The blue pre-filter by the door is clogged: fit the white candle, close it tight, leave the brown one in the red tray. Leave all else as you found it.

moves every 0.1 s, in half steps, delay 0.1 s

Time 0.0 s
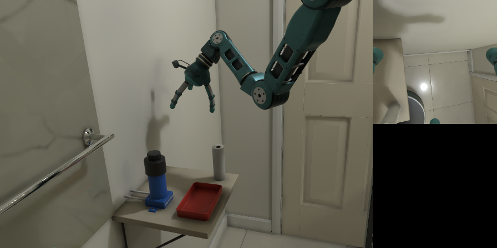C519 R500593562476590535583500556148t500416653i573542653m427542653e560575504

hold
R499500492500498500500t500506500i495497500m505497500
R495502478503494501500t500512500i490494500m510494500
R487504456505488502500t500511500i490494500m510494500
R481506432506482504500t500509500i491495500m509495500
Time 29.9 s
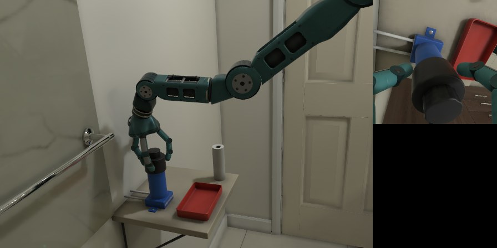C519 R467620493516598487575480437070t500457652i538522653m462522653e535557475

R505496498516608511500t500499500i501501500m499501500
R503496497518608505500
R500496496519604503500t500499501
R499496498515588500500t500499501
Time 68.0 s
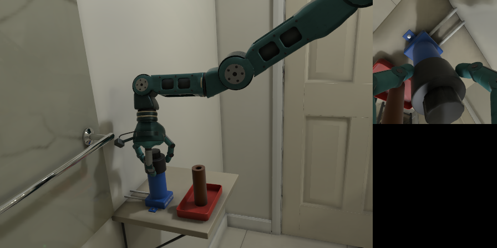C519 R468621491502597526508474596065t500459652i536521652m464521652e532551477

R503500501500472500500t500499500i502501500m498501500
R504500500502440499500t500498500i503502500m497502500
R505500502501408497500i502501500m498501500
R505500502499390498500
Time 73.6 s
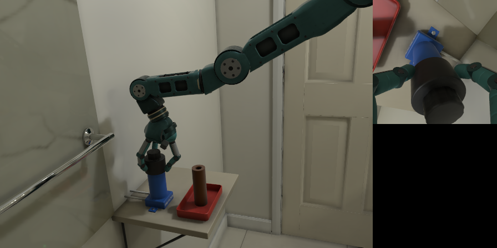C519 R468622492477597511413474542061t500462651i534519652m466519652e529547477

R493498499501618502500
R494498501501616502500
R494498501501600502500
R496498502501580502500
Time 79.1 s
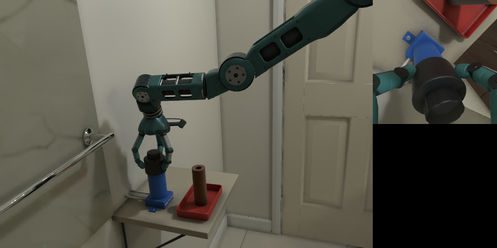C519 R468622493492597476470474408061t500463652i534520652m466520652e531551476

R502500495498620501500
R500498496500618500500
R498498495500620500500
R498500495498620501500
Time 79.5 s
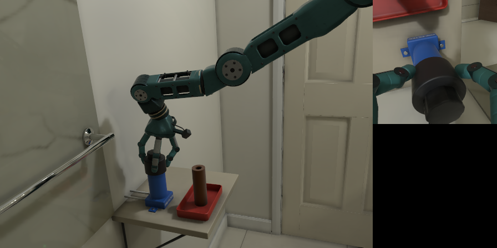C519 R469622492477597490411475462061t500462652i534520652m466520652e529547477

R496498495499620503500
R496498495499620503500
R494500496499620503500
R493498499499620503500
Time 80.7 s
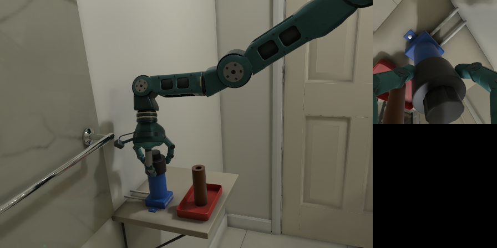C519 R468622491503597525509475596061t500462652i534520652m466520652e531550478

R499498503500498500500t500516495i479488492m521488492
R499498503500496500500t500506499i493496499m508496499
Rt500499500i501500500m499500500
R499498503500496500500t500499500
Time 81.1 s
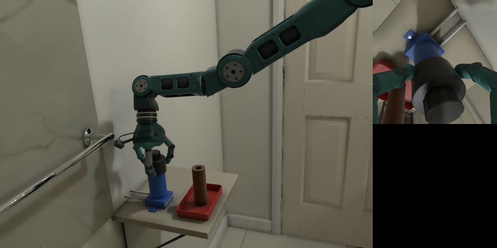C519 R468622491502597525508475596062t500462652i534520652m466520652e531549478

R501500502500486500500t500499500i501501500m499501500
R501500502500470500500t500499500i502501500m499501500
R503502501503438501500t500496500i504502500m497502500
R505500502502408499500t500495500m497502500
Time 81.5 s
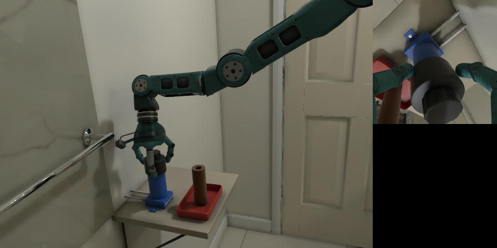C519 R468622492499597525498475597067t500459652i536521652m463521653e530549478

R507502501500390500500t500496500
R505500502499386498500t500498500
R505502502499388498500t500501500
R501498502500388500500t500501500
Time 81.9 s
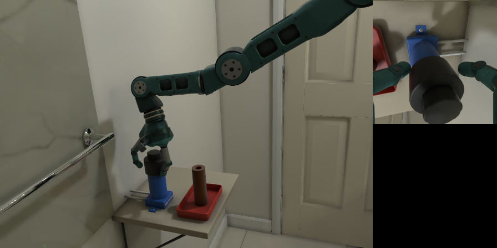C519 R468622492482597519435474571074t500454652i539522652m461523653e529547478

R501498502500388500500
R501500502502386499500
R499500503502386499500
R499500503500386500500
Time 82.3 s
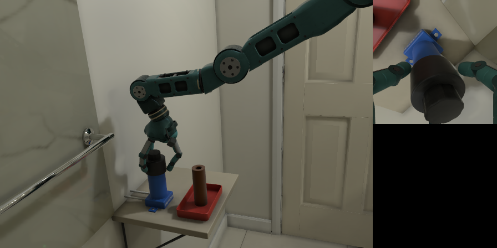C519 R468622492474597501404474503074t500455652i539522652m460523653e529546477

R499500503500386500500
R499500503500386500500
R496500502502388499500
R496500502502388499500
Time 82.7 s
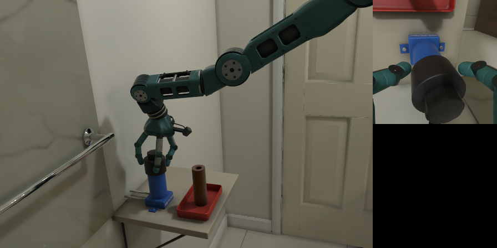C519 R468622493481596481432473432074t500455652i539522652m460523653e530548477

R496500500500386500500
R497500499500388500500
R496500500500388500500
R497502499500388500500
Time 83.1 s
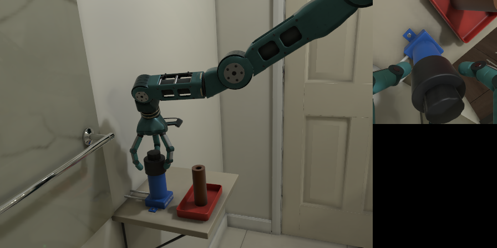C519 R468622492501596474502474404074t500455652i539522652m460523653e531550476

R497500497500388500500
R497500499501390502500
R497500499501404502500
R499500498501426502500
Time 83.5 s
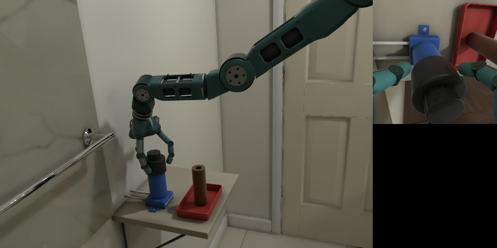C519 R467622492520596482571474434074t500455652i539522652m460523653e532552476

R499500498500458500500
hold
R501500502500498500500
hold
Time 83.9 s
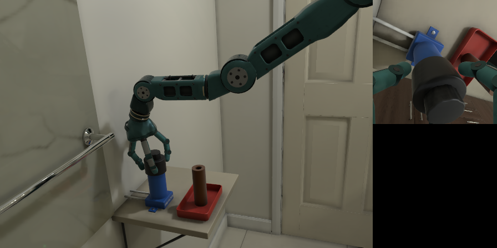C519 R467622492524597490589474463074t500455652i539522652m460523653e533553476

hold
Rt500503500i498499500m502499500
R500500500500502500500t500508500i493496500m507496500
R500500500500504500500t500503500i496498500m504498500
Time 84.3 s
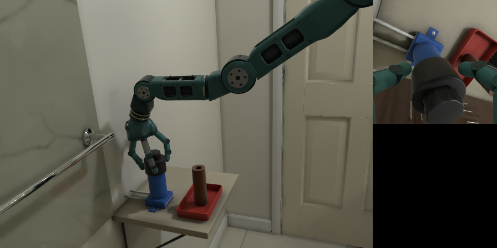C519 R467622492524597490589474462072t500456652i538522652m461523653e533553476

R500500500500508500500t500513497i483490496m517490496
R501500502500534500500t500506499i494496499m507496499
R501500502500566500500t500518495i479488493m522487492
R503500503500594500500t500529489i465480483m535480482
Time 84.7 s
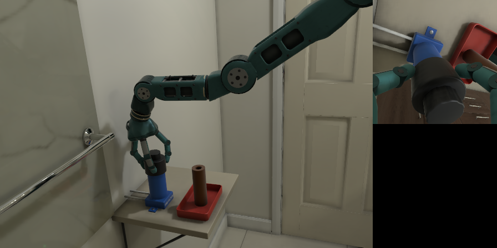C519 R467622492522597486581474448063t500461652i534520652m465520653e533553476

R505500502500610500500t500533486i460477478m540477477
R505498502500616500500m539477478
R504498500499618498500t500531487
R505498498498618501500
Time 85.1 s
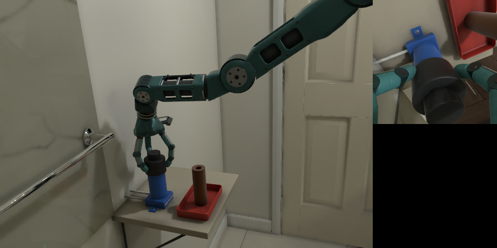C519 R468623493506597475522474406060t500463651i534519652m466520652e532552476

R505498498498618501500
R503498497498620501500
R503498497497620499500
R502498495500618500500
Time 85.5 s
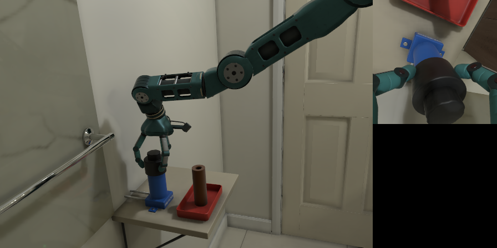C519 R468623493485597479444474421060t500463651i534519652m466520652e531550476

R500498496500618500500
R500498496498618501500
R498498496499620503500
R498498495499620503500
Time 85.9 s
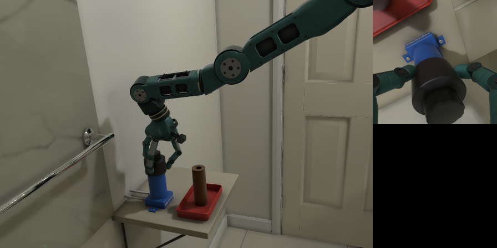C519 R469623492475597497404475490060t500463651i533519652m466520652e529547477

R496498495499618503500
R497498497499618503500
R495498498501618502500
R495498498500612500500
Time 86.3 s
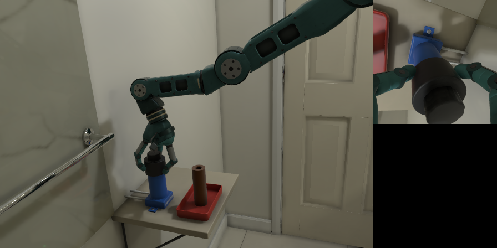C519 R469623491481597517428474565060t500463651i534519652m466520652e529547477

R496498500500602500500
R496498500501586502500
R496498502501570502500
R498498501501554502500i461479478m540478478
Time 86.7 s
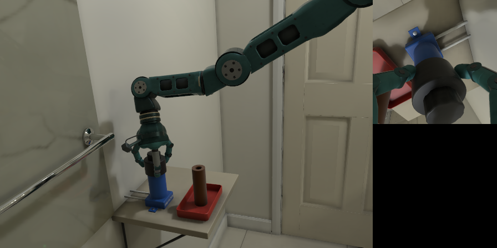C519 R468623491497597525485475596060t500463651i533519652m466520652e530548478

R498498501501540502500i461479478m540478478
R498498501503524501500i461479478m540478478
Rt500530488i461479479m540478478
R501498502i461479479m540478478
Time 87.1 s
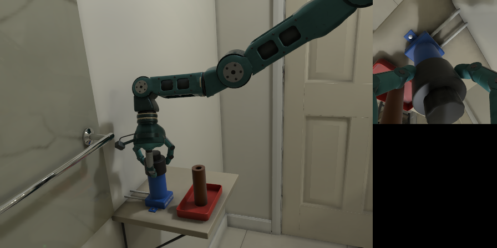C519 R468623491502597525505475597060t500463651i534519652m466520652e531550478

Ri461479479m540479478
Ri461479479m540479478
Ri461479479m540479478
Ri460479479m540479478
R499496503i460479479m540479478
R500496504i460479479m540479478
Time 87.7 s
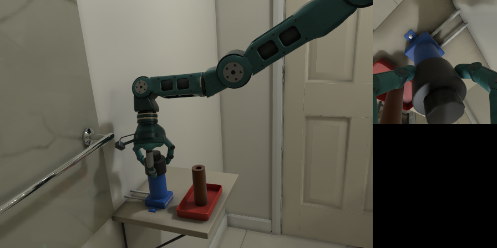C519 R468623491501597525504475597060t500463651i534519652m466520652e531550478

Ri460479479m540479478
Ri460479479m540479478
Ri460480479m540479478
Ri460480479m540479478
Rt500516495i478489492m522489492
R500496504501508502500t500501500i499500500m500500501
Rt500499500i501500500m499500500
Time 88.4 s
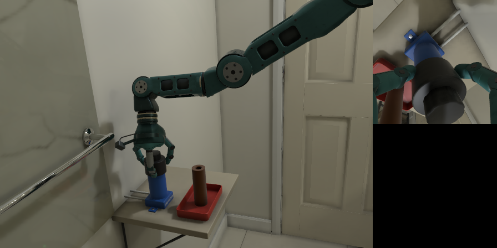C519 R468623491502597525504475597060t500463651i534519652m466520652e531549478

R500496504501506502500t500499500i501501500m499501500
Rt500499499i501501500m499501499
R501500502502500499500t500499500i501501500m498501500
Rt500493500i507504500m493504500
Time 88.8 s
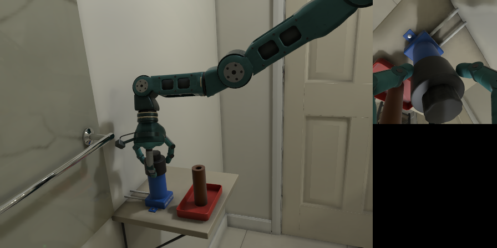C519 R468622492501597525506475597066t500458652i536521652m464521652e531550478

R499500498500498500500t500486500i511506500m489507500
R500496500t500479500i515509500m485509500
R500488500500502500500i514508500m486508500
R503476501493504503500t500492500
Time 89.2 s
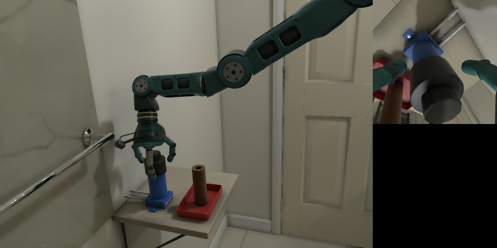C519 R468622492501597526505474596091t500445652i546526652m454526653e531550478

R505460502481504506500
R512448503469504514500
R525440502460502524500
R539446498464498532500
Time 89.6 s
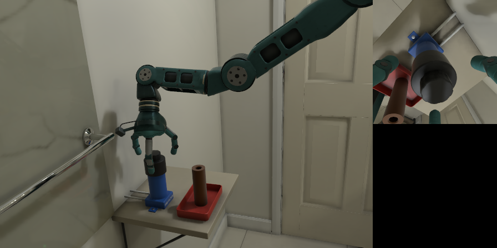C519 R468614492497599514509486599110t500437652i555532652m445532653e535554481

R548454494482498532500
R552462488499500531500
R556464484507502534500
R564464480513502538500
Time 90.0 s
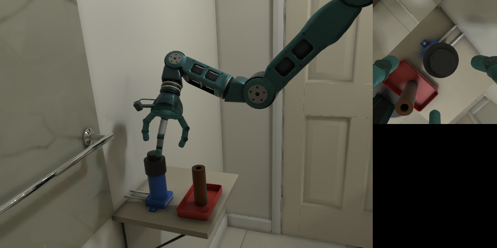C519 R477604491474597500509503600110t500437652i555532652m445532653e551569482

R572462479519504542500
R563468483518504536500
R548476490513504525500
R523488497508502512500
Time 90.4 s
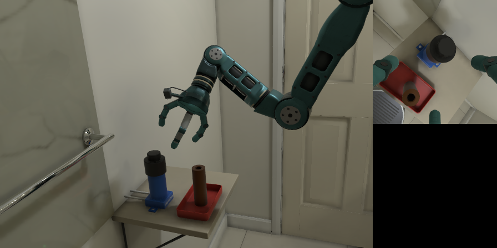C519 R489597487449585511512495599110t500437652i555532652m445532653e571582474

R505498498
hold
R497500499500500500500
hold
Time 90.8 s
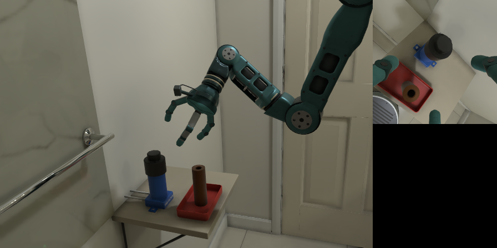C519 R492595486445582514513492599110t500437652i555532652m445532653e575584472

hold
hold
hold
hold
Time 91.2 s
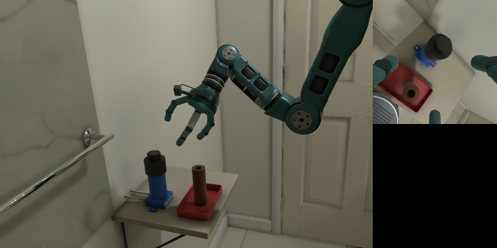C519 R492595486444582514513492599110t500437652i555532652m445532653e575584472

hold
hold
hold
hold
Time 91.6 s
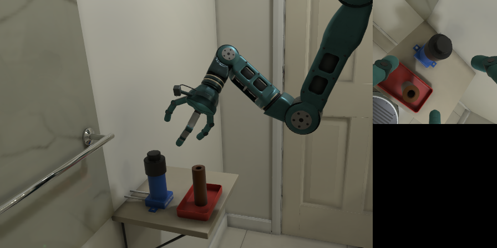C519 R492595486445582514513492599110t500437652i555532652m445532653e575584472

hold
hold
hold
hold
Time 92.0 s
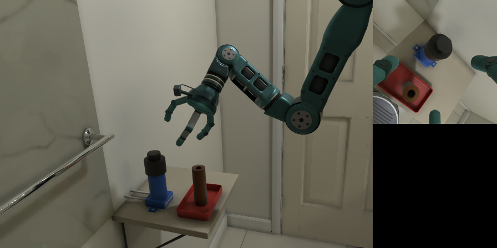C519 R492595486445582514513492599110t500437652i555532652m445532653e575584472

done
